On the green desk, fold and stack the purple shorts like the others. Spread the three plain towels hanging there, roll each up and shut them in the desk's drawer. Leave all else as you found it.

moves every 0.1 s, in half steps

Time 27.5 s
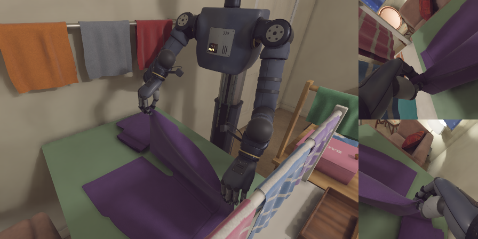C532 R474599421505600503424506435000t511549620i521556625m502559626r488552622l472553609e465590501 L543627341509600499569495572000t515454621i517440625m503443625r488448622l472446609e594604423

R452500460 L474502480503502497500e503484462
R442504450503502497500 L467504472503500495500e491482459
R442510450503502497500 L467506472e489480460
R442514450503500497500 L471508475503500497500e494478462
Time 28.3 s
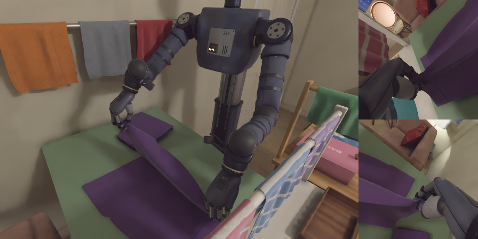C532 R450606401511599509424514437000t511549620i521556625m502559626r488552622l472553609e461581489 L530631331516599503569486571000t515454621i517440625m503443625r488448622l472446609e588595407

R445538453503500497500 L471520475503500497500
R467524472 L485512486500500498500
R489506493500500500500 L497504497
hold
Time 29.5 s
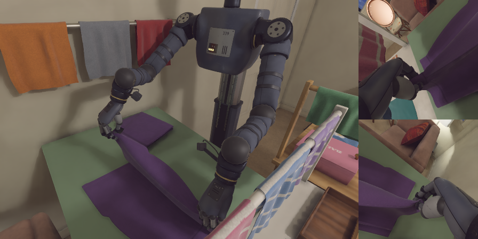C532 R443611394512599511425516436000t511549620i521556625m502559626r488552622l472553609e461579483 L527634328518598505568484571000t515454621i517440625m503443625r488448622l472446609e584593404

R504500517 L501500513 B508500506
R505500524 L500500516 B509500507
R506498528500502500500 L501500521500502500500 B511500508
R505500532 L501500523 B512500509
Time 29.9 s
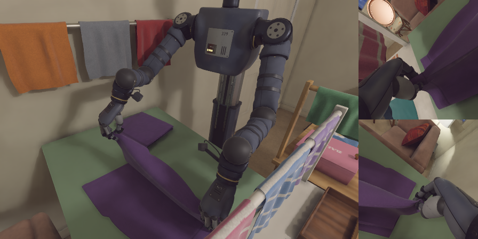C532 R444611394512599511425516436000t511549620i521556625m502559626r488552622l472553609e458582482 L528634327518598505568484572000t515454621i517440625m503443625r488448622l472446609e585595403

R505500534500502498500 L500500525500504498500 B513500510
R506500536500504498500 L498500526 B514500510
R504498538500504500500 L498500528500504500500 B515500511
R503500540502504500500 L495500530 B516500511
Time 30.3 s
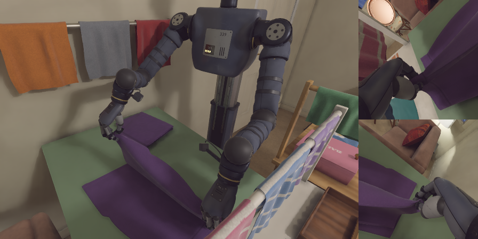C532 R444611393512599510425516435000t511549620i521556625m502559626r488552622l472553609e453585481 L529634327519598505568484572000t515454621i517440625m503443625r488448622l472446609e585597403

R505500542502504500500 L495500530500504500500 B516500511
R504500544500504500500 L495500530500504500500 B516500511
R502500544500504500500e489506539 L495500532502504500500 B516500512
R502498544500504498500 L495500532502504500500 B516500512
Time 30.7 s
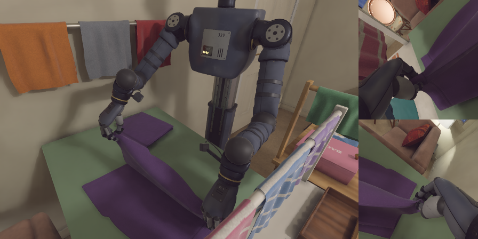C532 R444612393512599510425516435000t511549620i521556625m502559626r488552622l472553609e448587479 L530634327518598505567484572000t515454621i517440625m503443625r488448622l472446609e586600402

R503500542500504498500 L493500529500504500500 B515500511
R503500542502504500500 L492500527500504500500 B514500510
R503498542502504500500 L492500527500504498500 B514500510
R501498539500504500500 L494500527500504498500 B513500509
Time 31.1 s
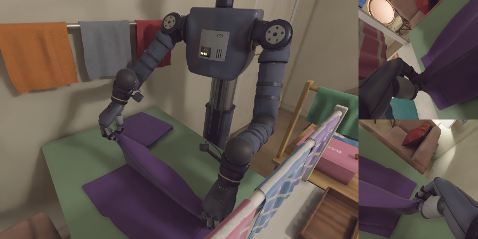C532 R444611393512599511425516435000t511549620i521556625m502559626r488552622l472553609e443589478 L529634327519598505567484572000t515454621i517440625m503443625r488448622l472446609e586602401

R500500535500504500500 L493500523500504500500 B512500508
R499500533 L493498521500504500500 B511500507
R500500529500502500500 L494500519500504500500 B509500506
R499498524500504500500 L493500515 B507500505
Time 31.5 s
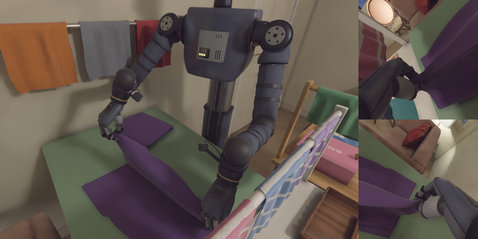C532 R444612393512599510425516435000t511549620i521556625m502559626r488552622l472553609e440589478 L529634327519598505568484572000t515454621i517440625m503443625r488448622l472446609e585603401

R499498520 L495498513500502500500 B506500504
R498498516 L495498511500502500500 B505500503
R497500512500502498500 L495500505 B503500502
R498500508 L495500503500502500500
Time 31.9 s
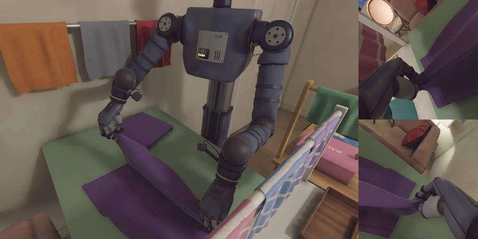C532 R443612394513599510425516436000t511549620i521556625m502559626r488552622l472553609e439590478 L528634327519598505568484571000t515454621i517440625m503443625r488448622l472446609e585603400

R499500506 L496500501
R497498505 L496498501
hold
L500500500
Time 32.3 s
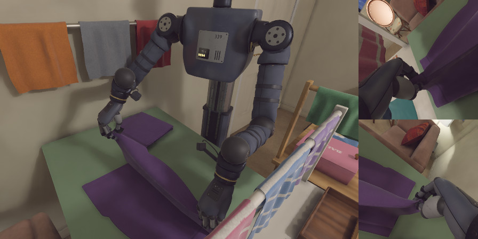C532 R443611395513599510425517436000t511549620i521556625m502559626r488552622l472553609e439590479 L527634328518598505569484571000t515454621i517440625m503443625r488448622l472446609e584603400

hold
hold
hold
hold
R496502499 L498500500
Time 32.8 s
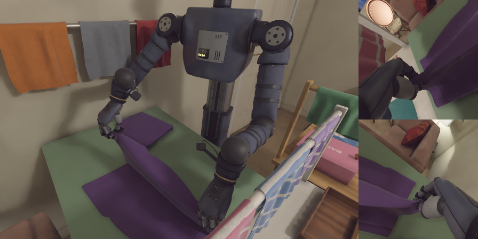C532 R443612395513599510425517436000t511549620i521556625m502559626r488552622l472553609e439590479 L527634328519598505569484571000t515454621i517440625m503443625r488448622l472446609e584603400

R483518486503500497500 L491506494503500497500
R469532474505500495500 L485514486503500495500e492488473
R462540469505500495500 L481516483504500493500e495484466
R462542469505500495500 L483516484506500493500e491484467
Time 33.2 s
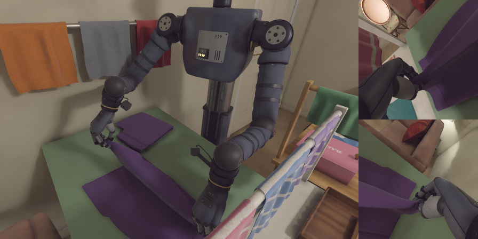C532 R436619389517598514425522437000t511549620i521556625m502559626r488552622l472553609e439589476 L523637325523597507568479570000t515454621i517440625m503444625r488448622l472446609e583601395

R466540470505500495500 L485516486506500493500e488486471
R469542472505500495500 L487516487504500493500e488484473
R469542474503502495500 L487518487503500495500e487484475
R469544474503502495500 L486518489503500495500e489484477
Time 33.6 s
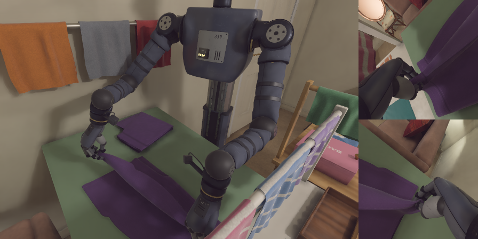C532 R429628383521596518426528439000t511549620i521556625m502560626r488552622l472553609e439588470 L520641322528595511567473569000t515454621i517440625m503444625r488448622l472446609e580597389

R471546475503500495500 L488520489504500493500e487484476
R472546477505500495500 L488520489505502495500e487484476
R476544480505500495500 L490520491505502495500e486484478
R477542483503500495500 L492518492504500493500e486484480
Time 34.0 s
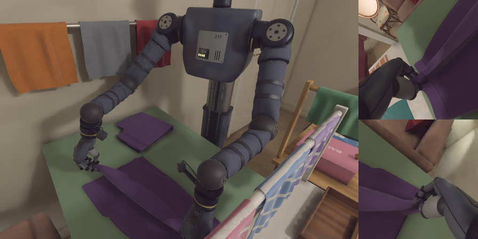C532 R423638378526594522428534440000t511549620i521556625m502560626r488552622l472553609e441587463 L518646320533593514566467567000t516454621i517440625m503444625r488448622l472446609e577594384

R479540483503500497500 L492516492503500495500
R480540487503500497500 L493516494503500497500
R484536488503500497500 L495516495503500497500
R486536491503500497500 L495516495505500497500
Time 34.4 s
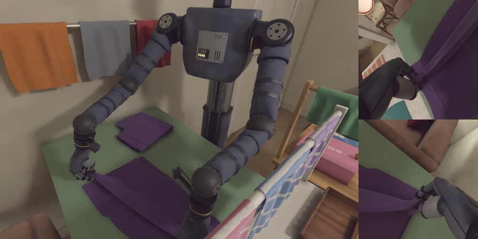C532 R420647375529592524429538441000t511549620i521556625m502560626r488552622l472553609e442586457 L516649319536592517565462566000t516454621i517440625m503444625r488448622l472446609e573591381

R486534489503500497500 L495516497505500495500i503522491
R487530493505500497500 L497514497
R493516496 L500508498500500498500
hold
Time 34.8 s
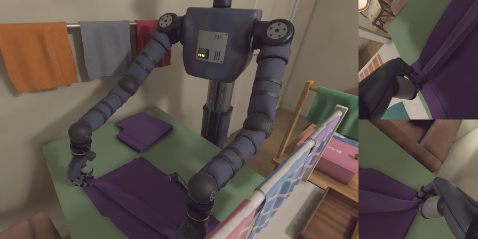C532 R418652373532591527430541442000t511549620i521556625m502560626r488552622l472553609e444584451 L516652318538591519564460566000t516454621i516440625m503444624r488448622l472446609e570589380

hold
hold
L500500500
hold
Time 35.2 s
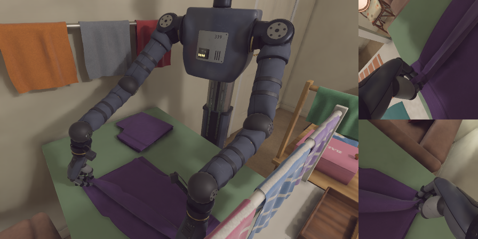C532 R418652374531591526430541442000t511549620i521556625m502560626r488552622l472553609e444584451 L516652318538591519564460566000t516454621i516440625m503444624r488448622l472446609e569589380

hold
hold
R498500502t508521489i499483493m502488495r500500499l500501500 Lt503477488i504521492m501508497
Rt506506497i499492496m502493497r500504500l500505500 L500500500t501492497i504513496m501502499r500495500l500496500
R498498500498500502500t504489503i499502500m502500499r500508499l500507500 Lt498508502i502502499m501496500r500492500l500492500
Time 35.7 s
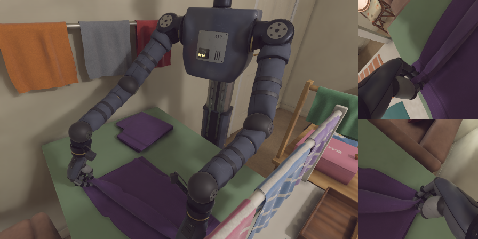C532 R418652374531591526430541442000t512548621i523556625m503560626r488553622l472554609e444584451 L516652318538591519564460566000t520455622i522440626m504445625r488447622l472445609e569589380

Rt503486504i498504500l500507500 L498500500t495512503i499499500m500494501r500492500l500492500
Rt504480504i499509500m501506499r500509500l500507500 L498498500t495518503i500495500m500490501r500492500l500493500
Rt502488502i500505500m500503500r500504500 L498498500500500502500t497514501i501495500m500495500r500496500
R500498498t500490500i500507500m500507500r500508500l500508500 Lt499510500i500493500m500493500r500493500l500493500
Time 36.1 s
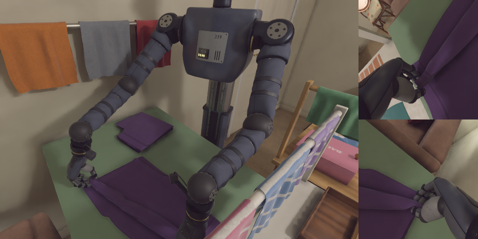C532 R418652374531592525429540441019t516529625i521564625m504563625r488563621l472563609e444584452 L515652318537591519564460566020t515471625i521437626m504436625r488437622l472436609e569589380

Rt499498499i500503500m500503500r500504500l500505500 Lt500501500i500498500m500498500r500497500l500496500
R500498498500500502500t499495500i500507500m500507500r500508500l500509500 L500498500t501504500i500494500m500494500r500493500l500492500
Rt500498500i500503500m500503500r500504500l500504500 L500498500498500502500t501502500i500497500m500497500r500496500l500496500
R498498500t500493500i500507500m500507500r500507500l500507500 L500498500t500507500i500493500m500493500r500492500l500493500
